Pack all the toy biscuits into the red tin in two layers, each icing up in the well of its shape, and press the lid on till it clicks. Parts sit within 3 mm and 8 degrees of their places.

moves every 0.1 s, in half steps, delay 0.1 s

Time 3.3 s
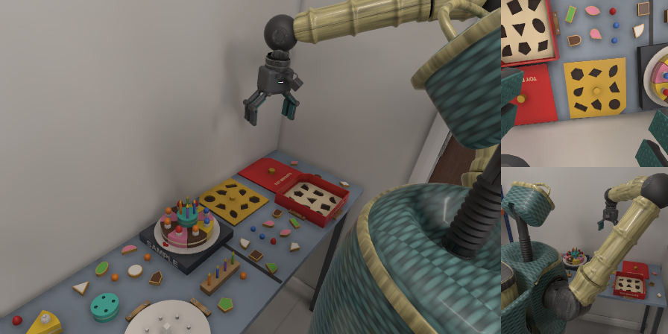C532 R525596471500600500412500452112e637504444

hold
B495500500
B484500500
B470500500
B457500500
B448500500
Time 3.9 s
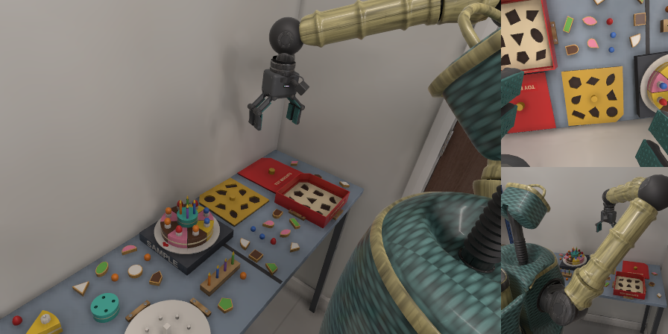C532 R529596463500600499412500452112e641504439

B445500500
B446500501
B452500501
B464500500
B479500500
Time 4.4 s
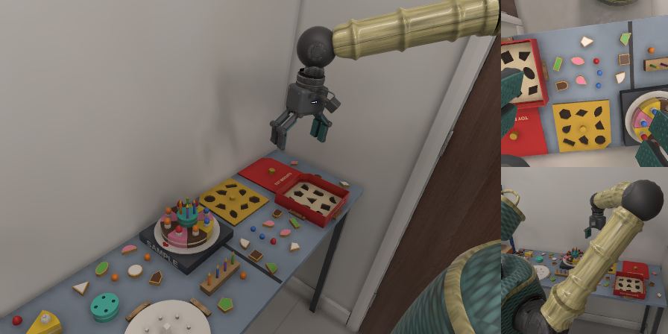C532 R543595438500600500412500452112e654504414

B492500503
B498500514
B500500531
R496498496 B501500547
R494500498 B501500558
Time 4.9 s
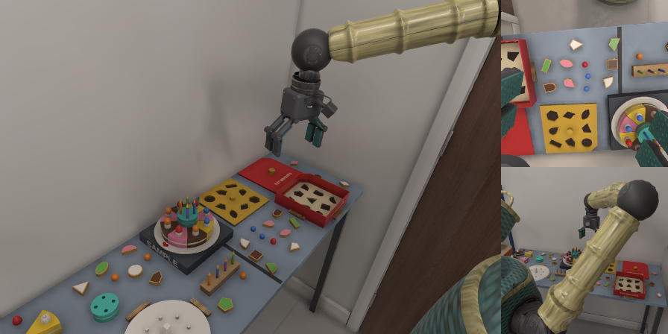C532 R535595431499600500416499446112e651504412

B501500565
R498500498 B500500566
B500500562
B500500553
B500500540
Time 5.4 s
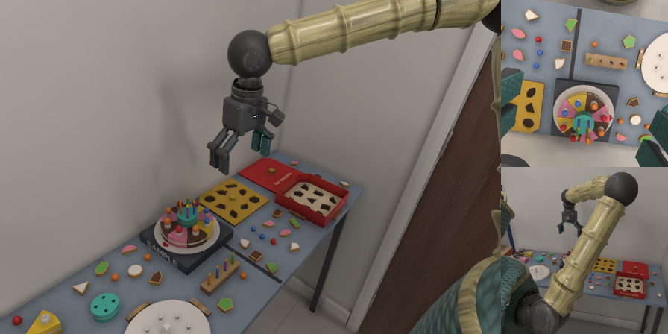C532 R504596409500600500431500428112e621504418

R502500502 B500500523
R504498502
R504498502
hold
hold
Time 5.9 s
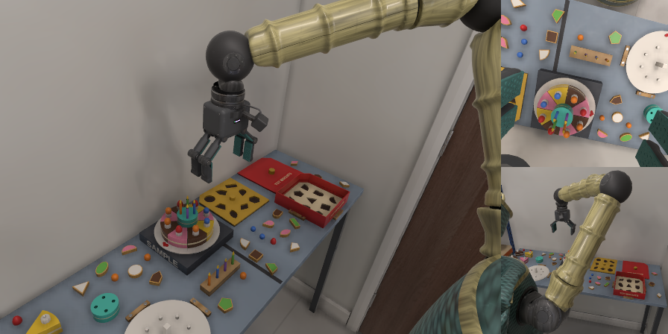C532 R497596404500600500435500424112e611504419

hold
R494508500500510500460
R486522501502520500460
R472542503502536500460
R458558506502552502460e444492467
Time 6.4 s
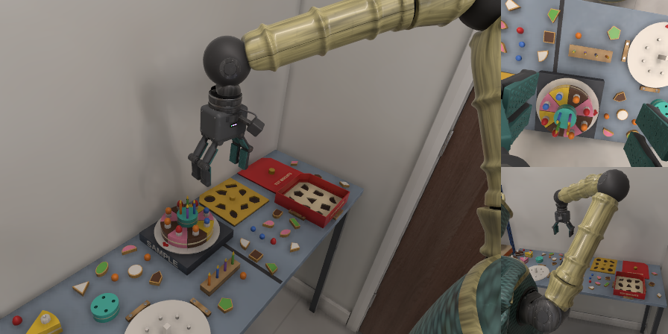C532 R495599404500600500427500432081e609503417

R443568509504560504461e424496462
R431574511504564504500e408500457
R421576510504566504500e396508453
R415576510504566504500e392518453
R411576512504564506500e390526451
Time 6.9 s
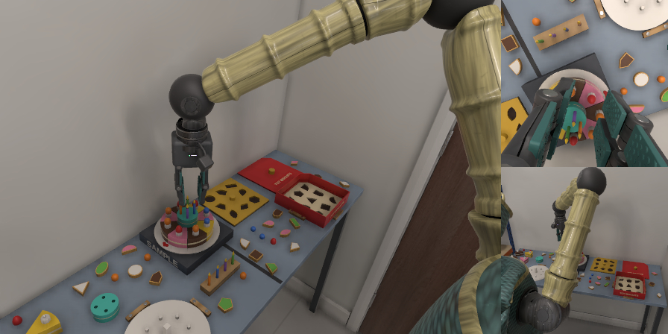C532 R477618407499600503401499484031e587503406

R411576512502564508500e390532451
R411578510502564508500e392540451
R413576510504564508500e396548453
R415576512504564508500
R421576512502564508500
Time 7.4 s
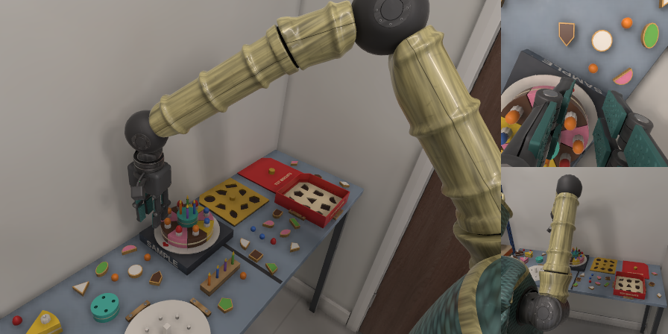C532 R454639410497600507410494543031e557514394

R433576509502564508500
R446576507502562508500
R462570504502550508500e445550475
R476564503500534506500e461542488
R490548504500518504500e474528493
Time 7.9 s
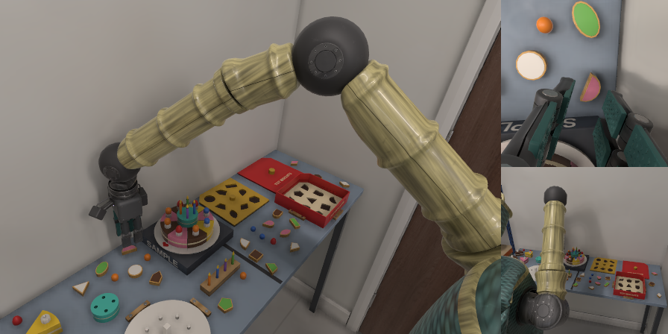C532 R439659412496600509444490583031e536529384

R496528502e486514497
R500512498502502502500e496506500
R500502500
R500498500500500500500
R500498500
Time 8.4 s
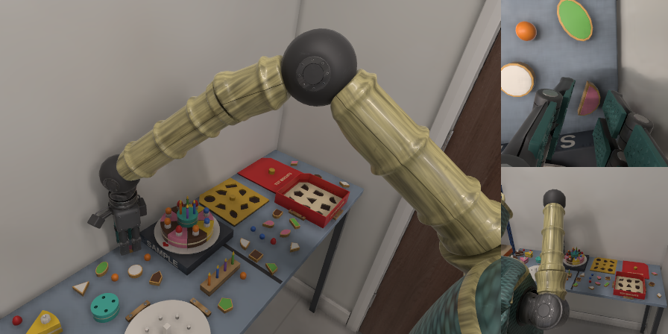C532 R438665412495599509449489586031e532534383

R500502500
R498506504
R496512508502500502500
R498518508
R500518506
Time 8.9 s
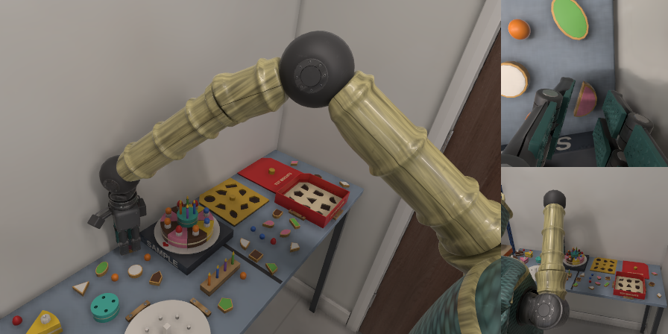C532 R437667413494599510449488585031e532535383

R500518504
R500516500
R500512498
R500508496498500498500
R502504494492500496500
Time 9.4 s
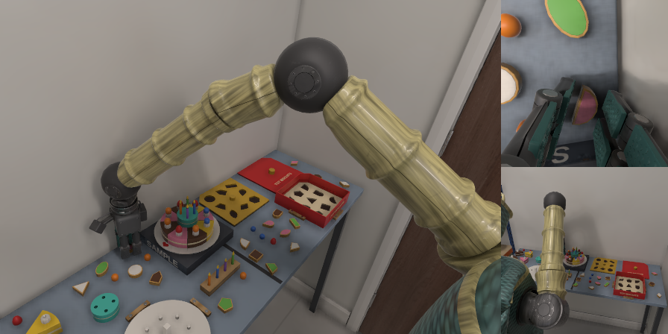C532 R437671414494599510449489585031e530537384

R504500494488500493500
R504498494488500493500
R504496492488500493500
hold
hold
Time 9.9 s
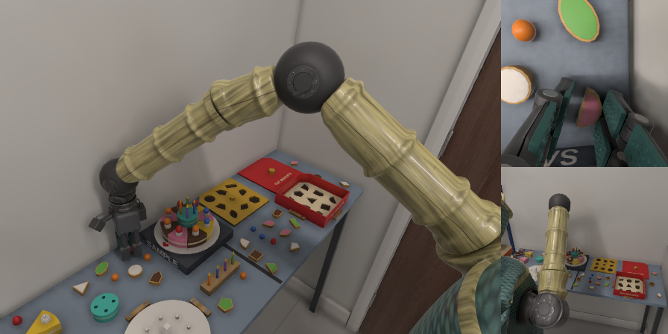C532 R438671412500600500449500586031e531540389

hold
R500500500500500500469
hold
hold
hold
hold
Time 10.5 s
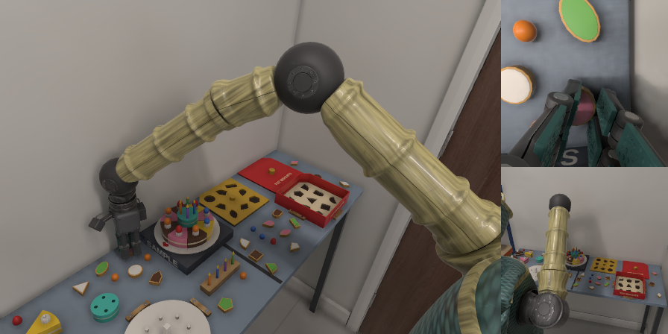C532 R438671412500600500449500586018e531540390

hold
R500486500
R500470500
R500446500
R502428500e524462497
R508420502500498500500e532456502
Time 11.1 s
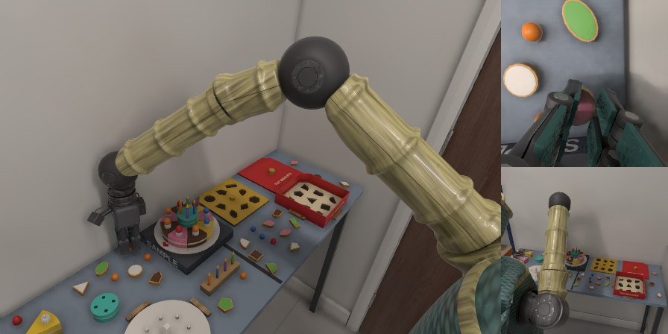C532 R438665412500600500449500586018e533537389

R518418509500494500500e540454502
R535418516500490498500e550450508
R553416525500486498500
R570418535498484500500
R584424542498482500500
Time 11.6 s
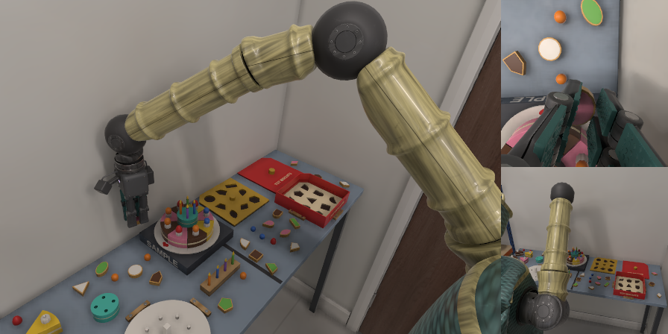C532 R445642416500600501443499582018e545522390

R596438549500482498500e592444535
R600458549500482498500
R600480549500482498500
R602494551500482498500e582474540
R602500551500482498500e582480544
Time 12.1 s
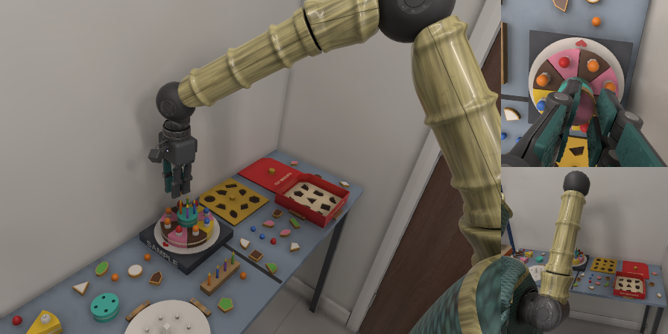C532 R471628428499600501430499571018e570508399

R602500551498482498500e582484542
R602500549500484498500e584486538
R600500549500484498500
R600500549500482498500
R600500549500482498500e587494532
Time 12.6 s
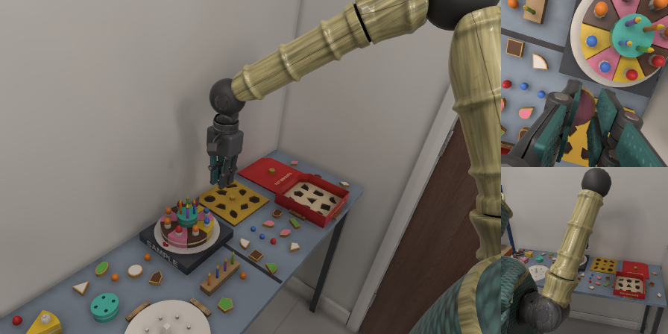C532 R498628442499600500419499559018e593504410

R602500551500482498500e593498533
R602498551500482500500e593502531
R600498551500484498500e593504527
R600500549500484498500e591508524
R598502549500482498500e591510520
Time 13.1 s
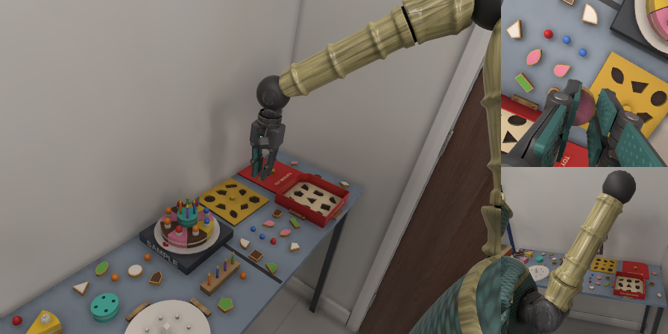C532 R526628456499600500410499544018e619503419

R600504551500482498500e593514521
R602514551502484498500e589520520
R602528549502484498500e583524522
R600542549500482498500e577530524
R600552551500482498500e573536526
